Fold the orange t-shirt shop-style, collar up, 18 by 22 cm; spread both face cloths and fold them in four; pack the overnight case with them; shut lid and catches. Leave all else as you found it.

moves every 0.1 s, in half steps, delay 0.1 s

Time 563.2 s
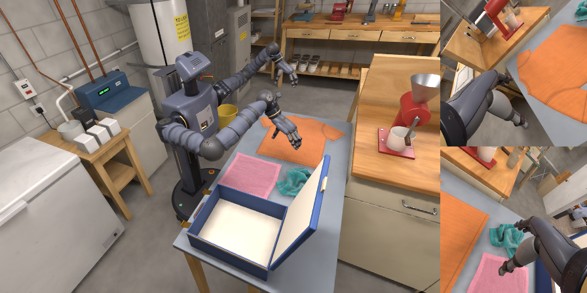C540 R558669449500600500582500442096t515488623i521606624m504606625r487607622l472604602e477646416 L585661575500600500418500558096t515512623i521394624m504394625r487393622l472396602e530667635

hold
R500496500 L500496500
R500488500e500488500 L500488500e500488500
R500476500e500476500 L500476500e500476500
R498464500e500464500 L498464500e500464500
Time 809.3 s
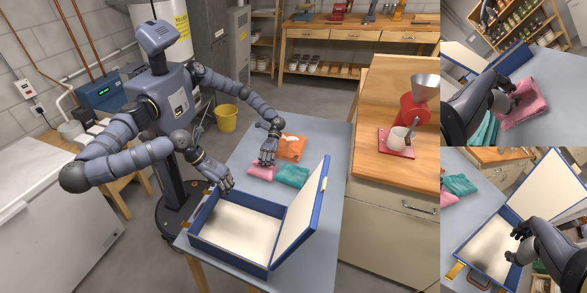C540 R483657380500600500594500466036t515521624i521572625m504572625r487572622l472575609e384615360 L534706452479590462543544579003t516459622i521440625m504442624r487444622l472442609e522661557

L502496502506500497500t503473486i498519492m500508497l500502500
L502496502513500492500t502475487i496518493r500502500
L500496502517500490500t500482492i496514495m500505499r500500499l500499500
L500496502517500490500t499498499i497504498m500498500r500495500l500494500
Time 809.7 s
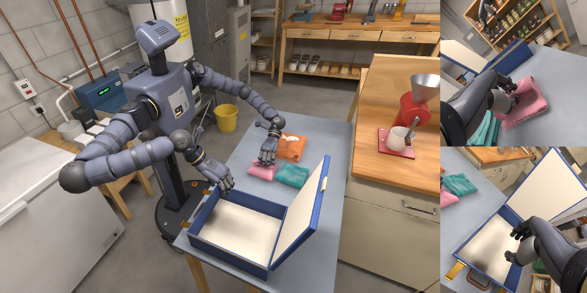C540 R483657380500600500594500466036t515521624i521572625m504572625r487572622l472575609e384615360 L534705452482592466544539581001t517458622i523441625m504443624r487445622l472444609e524659557

L500496502517500490500t499509502i499498500m500495501r500492500l501493500
L500496502517500492500t499510502i500497500m500494501l500493500
L500496500517500492500t499513502i500494501m500492501r500493500l500493500
L500496500517500490500t500508501m500496500
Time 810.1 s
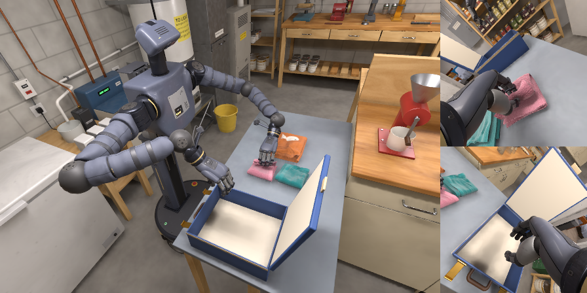C540 R483657380500600500594500466036t515521624i521572625m504572625r487572622l472575609e384615360 L535705453488597478546525585011t515465624i521439625m504439625r487439622l473437609e526654556

L500496502517500490500t500506500i500495500m500495500r500494500l500495500
L500496502517500490500t500502500e515472486
L502498504517500490500t500502500i500497500m500497500r500497500l500497500
L502498504517500492500t500502500i500497500m500497500r500497500l500497500
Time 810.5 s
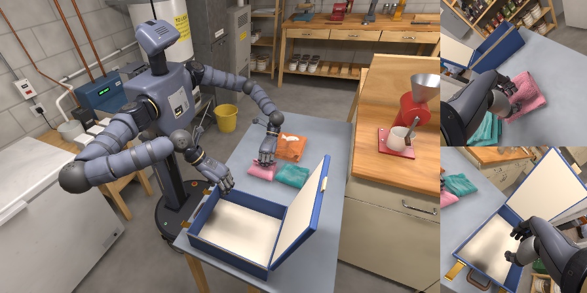C540 R483657380500600500594500466036t515521624i521572625m504572625r487572622l472575609e384615360 L535704454495599490547511587026t515474624i521433625m504433625r487432622l472431609e529649553

L501500506517502492500t500502500
L503498506517502490500t500503500i500498500m500498500r500498500l500497500
L503500506517500490500
L503500506515500492500i500499500
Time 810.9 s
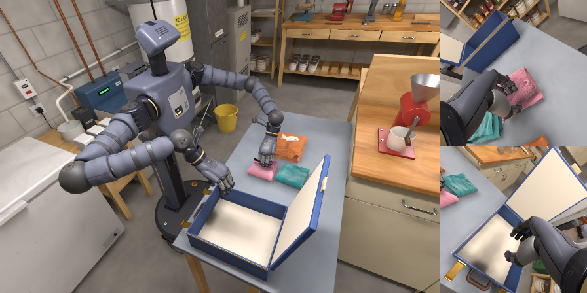C540 R483657380500600500594500466036t515521624i521572625m504572625r487572622l472575609e384615360 L536704456502600503548496588031t515476624i521430625m504430625r487429622l472428609e531645550

L505500509509500495500
L508498513i500499500m500499500r501499500
L508500517
L508500515
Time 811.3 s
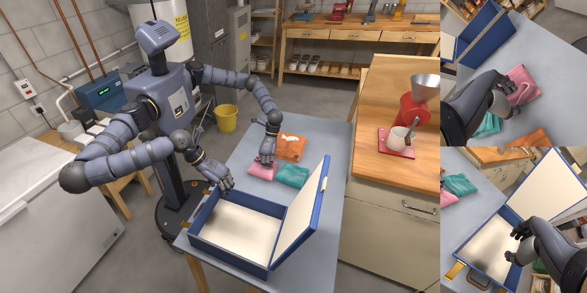C540 R483657380500600500594500466036t515521624i521572625m504572625r487572622l472575609e384615360 L537704458506599511548488587033t515477624i521429625m504429625r487429622l472426609e532642549

L510500515
L510500515
L508500515
L508500515
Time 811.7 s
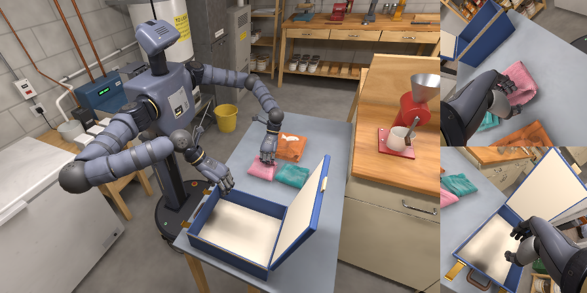C540 R483657380500600500594500466036t515521624i521572625m504572625r487572622l472575609e384615360 L539704461506599511548488587034t515477624i521429625m504428625r488428622l472426609e532642551

L508500517
L508500517t500501500i500499500l500499500
L508500515
L508496513
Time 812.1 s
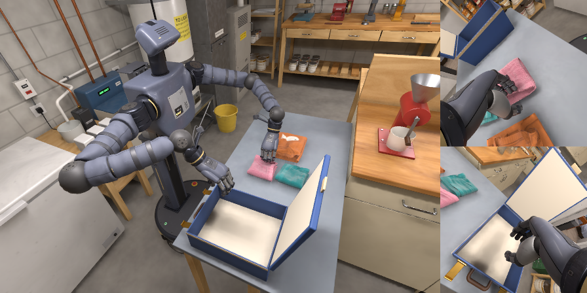C540 R483657380500600500594500466036t515521624i521572625m504572625r487572622l472575609e384615360 L541704465506599510548488587034t515478624i521429625m504428625r488428622l472426609e531642554

L505478511498500500500e502484514
L505458507496500502500
L503448506496500502500
L503448506496500502500
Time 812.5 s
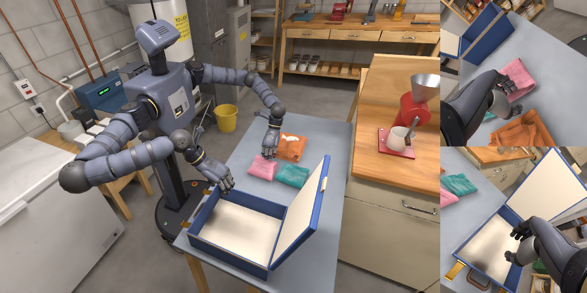C540 R483657380500600500594500466036t515521624i521572625m504572625r487572622l472575609e384615360 L542698467505600509548490587035t515478624i521428625m504428625r488428622l472426609e532639558

L505448506496500502500
L503448508496500502500
L505446507496500502500
L503452506496500502500
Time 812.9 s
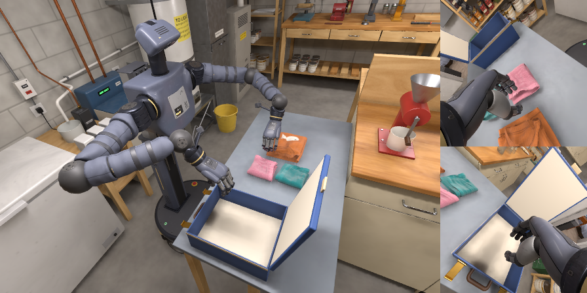C540 R483657380500600500594500466036t515521624i521572625m504572625r487572622l472575609e384615360 L543688468504600506548493588035t515478624i521428625m504428625r488428622l472426609e532636560

L502470502
hold
L500500500
hold
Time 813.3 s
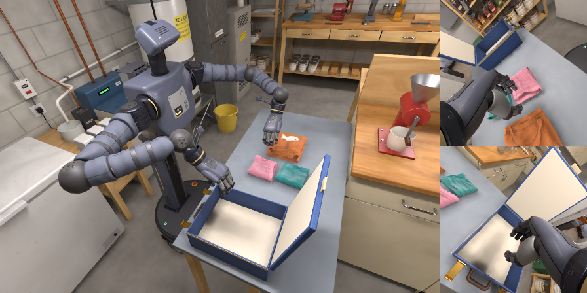C540 R483657380500600500594500466036t515521624i521572625m504572625r487572622l472575609e384615360 L543682469503600504548495588035t515478624i521428625m504428625r488428622l472426609e532634561

hold
B500500507
B500500519
L500500502 B500500533
R502500504 L502500504 B500500546
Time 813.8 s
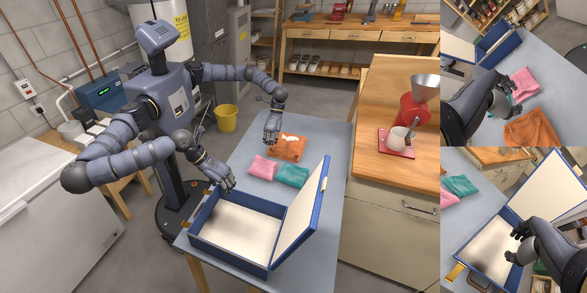C540 R486657381500600500595500469036t515521624i521572625m504572625r487572622l472575609e387615360 L543682471503600505546495589035t515478624i521428625m504428625r488428622l472426609e531634564

L503500506 B500500557
R502498504 B500500565
B500500571
B500500575
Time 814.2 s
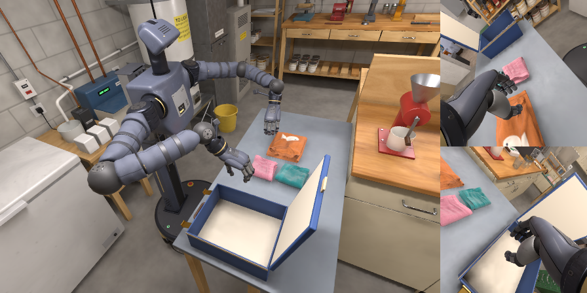C540 R504657395500600500599500484036t515521624i521572625m504572625r487572622l472575609e410615357 L546682493502600505531495595035t515478624i521428625m504428625r488428622l472426609e519634582

R500500500 B500500576
B500500575
B500500571
B500500565
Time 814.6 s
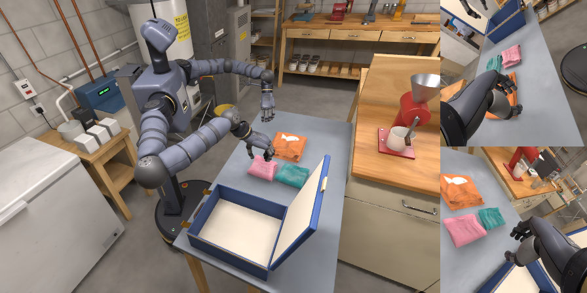C540 R525657418500600500600500507036t515521624i521572625m504572625r487572622l472575609e442615360 L544682524501600505509495599035t515478624i521428625m504428625r488428622l472426609e497634604

B500500556
B500500545
B500500533
R498500496 L500500498 B500500519
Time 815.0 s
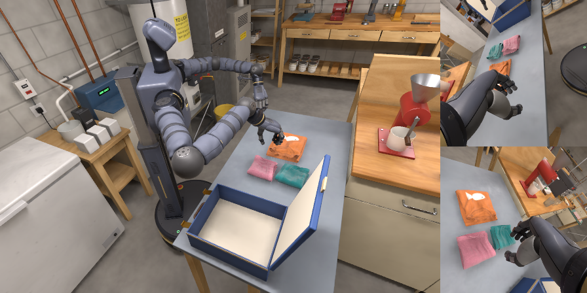C540 R537657439500600500597500524036t515521624i521572625m504572625r487572622l472575609e465615368 L538682546500600505492495600035t515478624i521428625m504428625r488428622l472426609e478634617

L500500496 B500500507
hold
R500500498
hold
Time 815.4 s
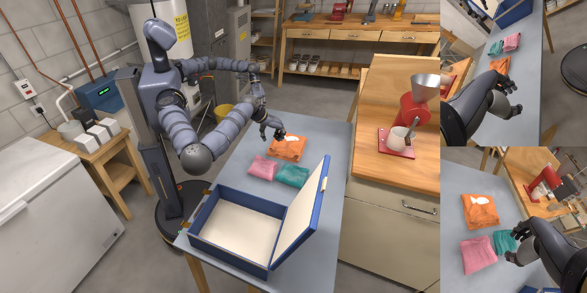C540 R539657443500600500596500527036t515521624i521572625m504572625r487572622l472575609e470615369 L536682550500600505488495599035t515478624i521428625m504428625r488428622l472426609e474634619

hold
R515508522500492500500r500501500
R531518543500486500500
R538524554498482502500
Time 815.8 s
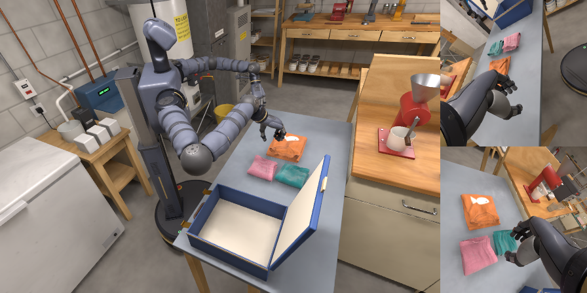C540 R540658444500600500596500529036t515521624i521572625m504572625r487573622l472575609e471615370 L536682550500600505488495599035t515478624i521428625m504428625r488428622l472426609e474634619

R538524554498482502500t500499500i500501500m500501500
R536522554500482500500
R536520550500482500500
R536520550500482500500
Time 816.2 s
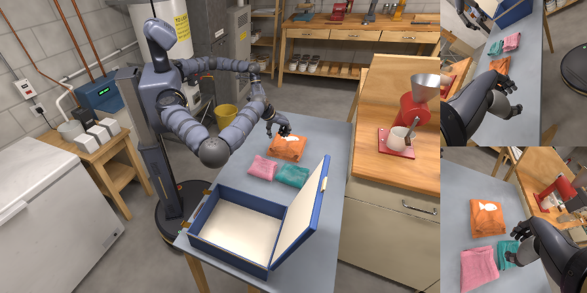C540 R548663456499600499591502541037t515521624i521573625m504573625r487573622l472575609e484616377 L536682550500600505488495599035t515478624i521428625m504428625r488428622l472426609e474634619

R536522552500482500500r500501500l500501500
R536524552500482500500
R538522552500482500500e545502541
R536520552500482500500e543502541
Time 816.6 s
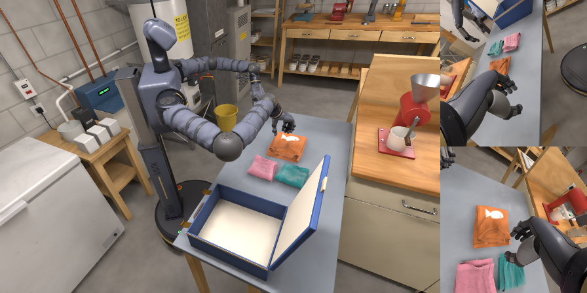C540 R556668467498600499584502554038t515520624i521573625m504573625r487574622l472576609e494617385 L536682550500600505488495599035t515478624i521428625m504428625r488428622l472426609e474634619

R536520552500482500500m500501500e541506546
R536522552500482500500e540510548
R538522552500482500500
R536522550500482500500
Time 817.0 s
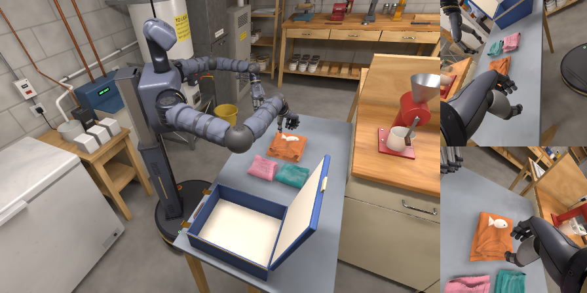C540 R564672478498600498576503565038t515520624i521573625m504574625r487574622l472576609e503618396 L536682550500600505488495599035t515478624i521428625m504428625r488428622l472426609e474634619

R534520550500482498500t500499500i500501500l500501500
R532522549500484498500
R531524545500484500500
R527526541500486500500
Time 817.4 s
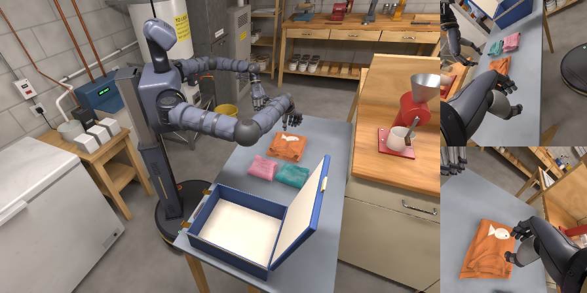C540 R572678490498600497566503575039t514520624i521574625m504574625r487574622l472576609e512623410 L536682550500600505488495599035t515478624i521428625m504428625r488428622l472426609e474634619

R524526537498488500500r500501500
R520526532498490500500
R518528530498492500500
R517528528498492500500
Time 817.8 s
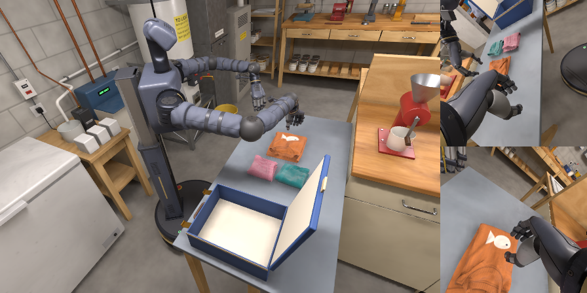C540 R577683497497600496560505580039t514520624i521574625m504574625r487575622l472577609e515626418 L536682550500600505488495599035t515478624i521428625m504428625r488428622l472426609e474634619

R515528528498490502500t501499500i500501500m500501500
R515530528498490502500
R518530530498492500500
R517530528498492500500
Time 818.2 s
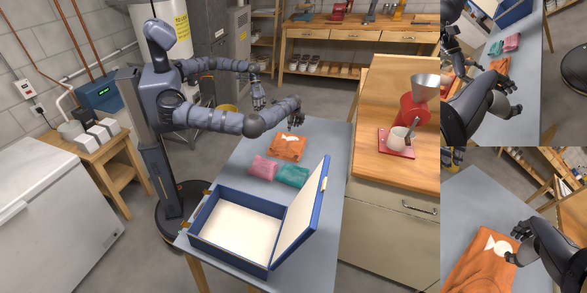C540 R580689503496600494554507584041t515519624i521575625m504575625r487575622l472577609e517630427 L536682550500600505488495599035t515478624i521428625m504428625r488428622l472426609e474634619

R515528528498490500500l501501500
R515528528498490500500
R515528526498492500500
R510516517
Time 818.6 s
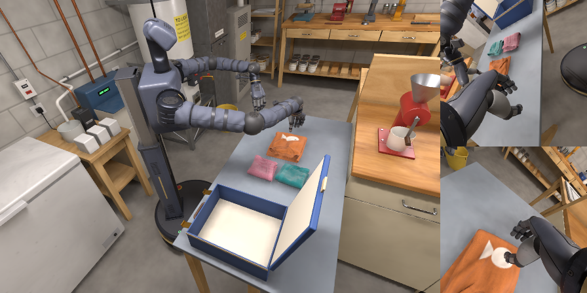C540 R584696510496600492548509587041t515519624i521575625m504575625r487575622l473577609e518634439 L536682550500600505488495599035t515478624i521428625m504428625r488428622l472426609e474634619

hold
R500500498
hold
hold
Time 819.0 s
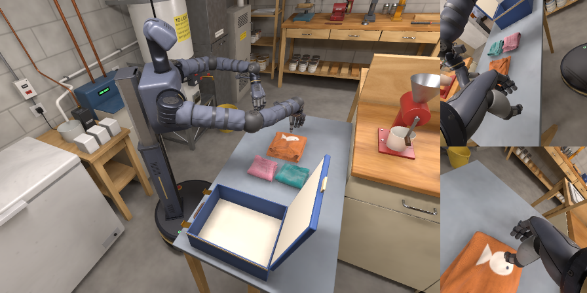C540 R585698512496600492546509588041t515519624i521575625m504575625r487575622l473578609e518635443 L536682550500600505488495599035t515478624i521428625m504428625r488428622l472426609e474634619

hold
R500508500
R500516498l500499500
R498520498t500505500i500498500m500499500
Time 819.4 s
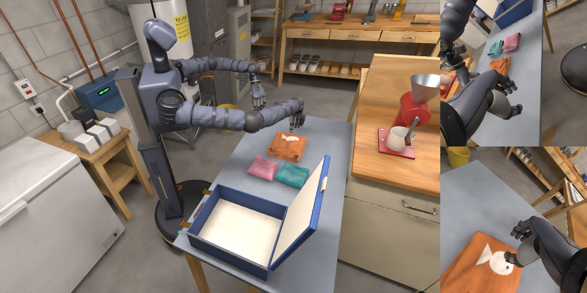C540 R585699512496600492546509588041t515519624i521575625m504575625r487575622l473578609e518636443 L536682550500600505488495599035t515478624i521428625m504428625r488428622l472426609e474634619

R500520498t500500501i500501500m500501500r500499500e501502506
R500520498498498500500t500504500i500498500m500499500
R500518498t500499500i500499500m500499500l500499500
R498520500
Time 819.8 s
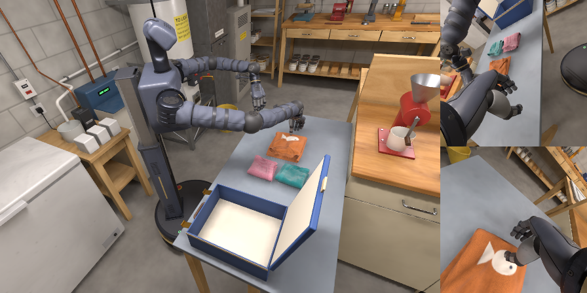C540 R585703511496600491546510588039t515521625i521575625m504575625r487574622l473577609e518637444 L536682550500600505488495599035t515478624i521428625m504428625r488428622l472426609e474634619

R500520498t500499500m500501500r500499500
R500522498498500502500m500499500
R500520498
R498514500
